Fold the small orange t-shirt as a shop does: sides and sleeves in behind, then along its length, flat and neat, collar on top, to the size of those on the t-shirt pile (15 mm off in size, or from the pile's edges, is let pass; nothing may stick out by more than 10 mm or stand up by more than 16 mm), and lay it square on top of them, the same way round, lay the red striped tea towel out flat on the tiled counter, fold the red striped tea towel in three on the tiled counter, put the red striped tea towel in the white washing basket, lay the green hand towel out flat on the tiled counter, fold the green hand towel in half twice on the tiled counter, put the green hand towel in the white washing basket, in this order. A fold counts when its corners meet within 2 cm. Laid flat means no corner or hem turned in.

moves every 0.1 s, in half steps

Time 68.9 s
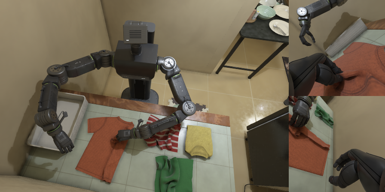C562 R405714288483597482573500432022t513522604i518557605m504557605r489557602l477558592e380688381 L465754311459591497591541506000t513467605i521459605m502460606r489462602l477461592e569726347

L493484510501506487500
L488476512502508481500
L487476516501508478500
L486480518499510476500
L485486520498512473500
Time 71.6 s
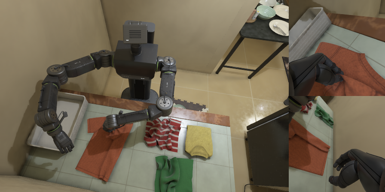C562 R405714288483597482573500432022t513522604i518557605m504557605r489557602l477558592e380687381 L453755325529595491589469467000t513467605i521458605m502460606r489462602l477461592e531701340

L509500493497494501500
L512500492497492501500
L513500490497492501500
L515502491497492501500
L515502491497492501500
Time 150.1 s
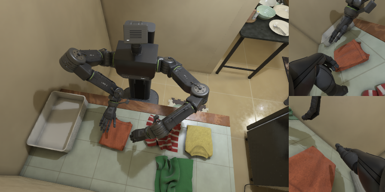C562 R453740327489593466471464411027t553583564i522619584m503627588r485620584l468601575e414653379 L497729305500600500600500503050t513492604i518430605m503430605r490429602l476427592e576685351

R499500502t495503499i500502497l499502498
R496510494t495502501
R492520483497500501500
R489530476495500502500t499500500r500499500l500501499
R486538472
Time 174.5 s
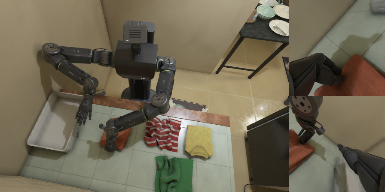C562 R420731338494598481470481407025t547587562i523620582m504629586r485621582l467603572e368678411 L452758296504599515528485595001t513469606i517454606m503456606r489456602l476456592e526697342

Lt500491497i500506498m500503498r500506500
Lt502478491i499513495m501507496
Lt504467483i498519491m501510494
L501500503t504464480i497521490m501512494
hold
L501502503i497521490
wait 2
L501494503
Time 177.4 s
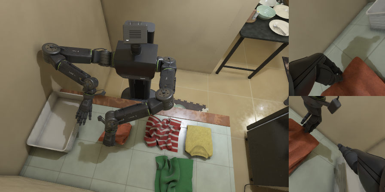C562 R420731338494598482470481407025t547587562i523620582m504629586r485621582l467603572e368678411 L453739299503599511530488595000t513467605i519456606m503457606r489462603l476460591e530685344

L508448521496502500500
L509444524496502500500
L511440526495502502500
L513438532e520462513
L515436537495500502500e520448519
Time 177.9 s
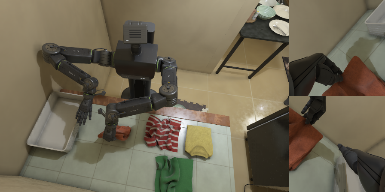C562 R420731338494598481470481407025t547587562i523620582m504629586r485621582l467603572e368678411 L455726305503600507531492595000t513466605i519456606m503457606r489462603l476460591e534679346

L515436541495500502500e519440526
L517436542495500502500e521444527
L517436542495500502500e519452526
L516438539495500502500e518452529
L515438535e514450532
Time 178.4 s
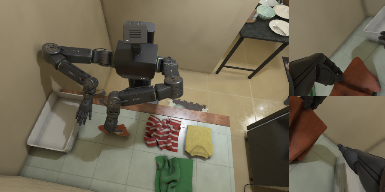C562 R420731338494598481470481407025t547587562i523620582m504629586r485621582l467603572e368678411 L458713313501600503531497595000t513466605i519456606m503457606r489462603l476460591e539667351

L515438530496500500500e513454532
L515438526496498500500e512462527
L517440520e512464529
L517446516497498501500e509462530
L516454513497498501500e508468527
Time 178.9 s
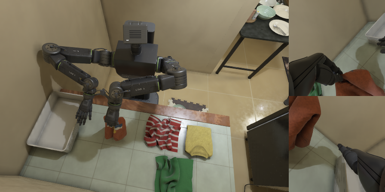C562 R420731338494598481470481407025t547587562i523620582m504629586r485621582l467603572e368678411 L460700317500600500530500595000t513466605i519456606m503457606r489462603l476460591e542657358

L511468509
hold
hold
hold
hold
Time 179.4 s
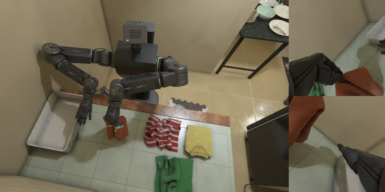C562 R420731338494598481470481407025t547587562i523620582m504629586r485621582l467603572e368678411 L461698318500600499530500596000t513466605i519456606m503457606r489462603l476460591e542655360

hold
hold
hold
hold
hold
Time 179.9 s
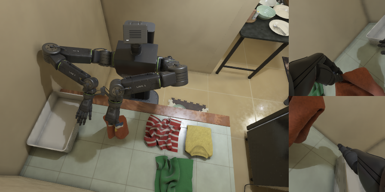C562 R420731338494598481470481407025t547587562i523620582m504629586r485621582l467603572e368678411 L461698318500600499530500596000t513466605i519456606m503457606r489462603l476460591e542655360

hold
hold
hold
hold
hold
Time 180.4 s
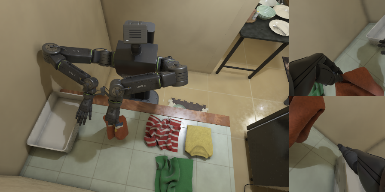C562 R420731338494598481470481407025t547587562i523620582m504629586r485621582l467603572e368678411 L461698318500600499530500596000t513466605i519456606m503457606r489462603l476460591e542655360

hold
hold
hold
hold
hold
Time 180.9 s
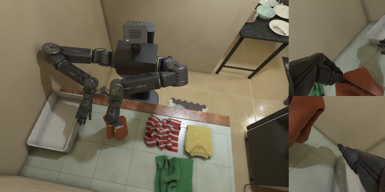C562 R420731338494598481470481407025t547587562i523620582m504629586r485621582l467603572e368678411 L461698318500600499530500596000t513466605i519456606m503457606r489462603l476460591e542655360

hold
hold
hold
hold
hold
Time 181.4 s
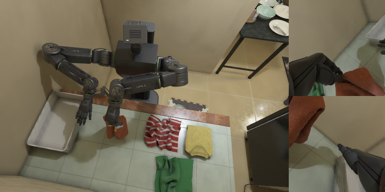C562 R420731338494598481470481407025t547587562i523620582m504629586r485621582l467603572e368678411 L461698318500600499530500596000t513466605i519456606m503457606r489462603l476460591e542655360

hold
hold
hold
hold
hold
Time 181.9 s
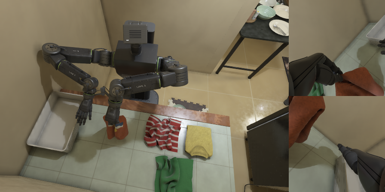C562 R420731338494598481470481407025t547587562i523620582m504629586r485621582l467603572e368678411 L461698318500600499530500596000t513466605i519456606m503457606r489462603l476460591e542655360

hold
hold
hold
B501505500
B502517500
B503529500
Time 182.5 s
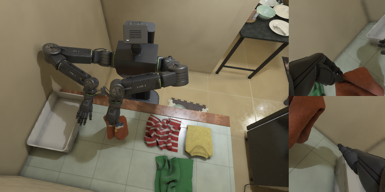C562 R422731337495598481470481407025t547587562i523620582m504629586r485621582l467603572e372678410 L463698317501600499530500596000t513466605i519456606m503457606r489462603l476460591e546655359

B503532500
B502523500
L496498505
hold
hold
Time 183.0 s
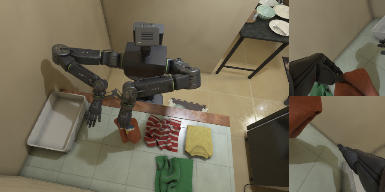C562 R434730335494598482470481407025t547587562i523620582m504629586r485621582l467603572e381678409 L476698315499600500530501596000t513466605i519456606m503457606r489462603l476460591e554655358

hold
hold
hold
hold
hold
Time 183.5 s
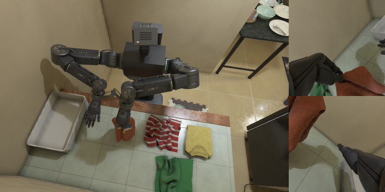C562 R433731335494598482470481407025t547587562i523620582m504629586r485621582l467603572e381678409 L474698315500600500530500596000t513466605i519456606m503457606r489462603l476460591e555655358

hold
hold
hold
hold
Rt501499501
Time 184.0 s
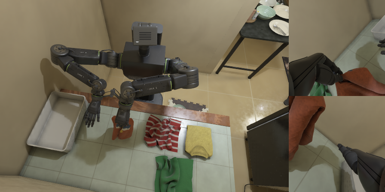C562 R432731335494598481470481407025t547587562i523620582m504629586r485621582l467603572e381678409 L473698315500600499530500596000t513466605i519456606m503457606r489462603l476460591e555655358

Rt513488507i498494506m500496503r500499501
Rt519465522i497487513m500485512r501493507l501498502
Rt505441535i496475519m500476516r502486512l503496505
Rt471426535i497475516m500471513r503476516l506491509
Rt450436521m500478508r503478512l509486512
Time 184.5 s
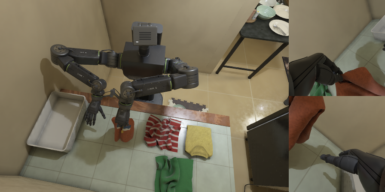C562 R432731335494598481470481407058t556530598i519597601m504604602r487606595l470598577e381678409 L473698315500600499530500596000t513466605i519456606m503457606r489462603l476460591e554655358

Rt462460505m500486503r502484507
Rt481480498l503495504
Rt491492498l501498501
Rt494503500i500495501m500497500r500497500l501499501
R503488499501500494500t496504501i500492501m500495500r500494500l501497502 L502494501500500504500
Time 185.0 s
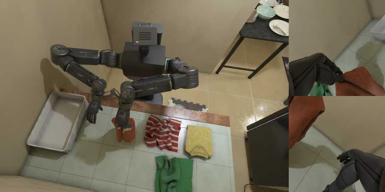C562 R432731335494598481470481407081t514491604i518588605m504589605r489590602l476588586e381678409 L473698315500600499530500596000t513466605i519456606m503457606r489462603l476460591e554655358

R503476493501498487500t499506501i500493501m500495500e490522509 L503490499502500510500
R503462488502498479500t500505500m500495500r500495500e487526514 L502484494504500515500
R504456486504498476500t500503500m499500500r500496500l500496502 L503482493506500518500
R504452485506498472500t500506501i500496500m500498500 L503480493507502518500
R507450483504498469500t499500500i500499500l500499500e492516508 L503482493507502520500
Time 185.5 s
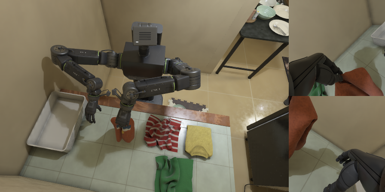C562 R433725333506598483469486406072t513498605i518581605m503584605r489582602l477583588e379681411 L473695314492600502530500596000t513466605i519456606m503457606r489462603l476460591e558656356

R507446483505498467500t500503500i500499500m500499500l500499500e491518505 L503482493508502523500
R509446484504498465500t500498499i500502500m500498500e494514504 L503482493507500525500
R510444487502498464500l501498501e498506506 L502484494507500525500
R514444488501498463500m500498500 L504486495509500525500
R515444491496498463500t500499500 L506488496509502525500
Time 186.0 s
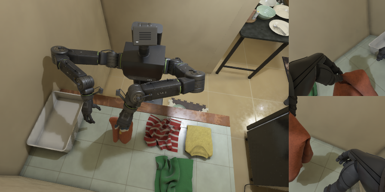C562 R435714330530594487468498405070t512499604i518581605m503581605r489582602l477581589e377684413 L472692312476597507530500595000t513466605i519456606m503457606r489462603l476460591e563659354

R517446492492498464500 L506488496509502525500
R518446493488500462500 L505492498508502523500
R521448492488500462500 L504496500506500518500
R523450492487500464500
R523454492489500465500
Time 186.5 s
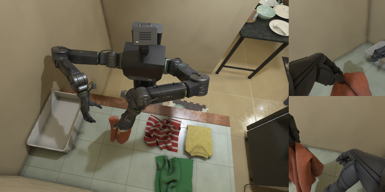C562 R440701327557580482469500405070t512498604i518581605m503581605r489582602l477580590e376686415 L473690312460591513531500595000t513466605i519456606m503457606r489462603l476460591e569663353

R523456492488500467500
R522458494488500467500
R524462495489500469500
R524464495489500469500
R524468495490500472500
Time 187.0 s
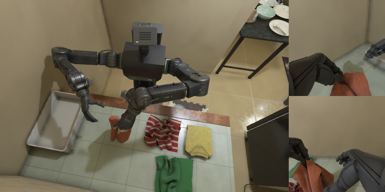C562 R445692325574563476469500405070t512498604i518581605m503581605r489582602l477580590e376688415 L473690312460591513531500595000t513466605i519456606m503457606r489462603l476460591e569663353

R521472496491500476500
R516480498494500482500
hold
hold
hold
